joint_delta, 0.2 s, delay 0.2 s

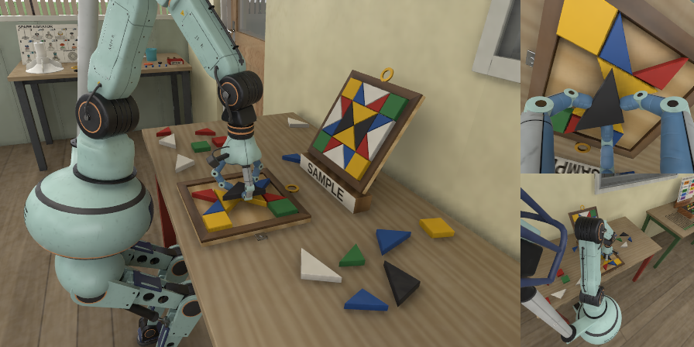R joints 50 8 123 14 42 -147, 233 -286 865, 1 1 -100, 5 100 1, 41, tips 0 -31 133, 23 13 132, -24 13 132. Torso joints 155. Base. Camera -36 -1009 1323, 36 81 -47, 92 -39 2

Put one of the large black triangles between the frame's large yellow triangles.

R517522478495499457486t500504499i494497497m506495497 B500500500
